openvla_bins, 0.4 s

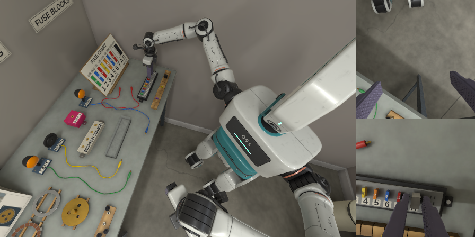R -190 -304 1106, -13 49 86, 24 -83 51, 24. L 4 311 539, -13 49 86, 51 78 -37, 128. Base. Camera 881, 13 -49 -86

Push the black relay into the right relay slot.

132 127 124 128 128 128 49 128 128 128 128 128 128 255 128 128 128
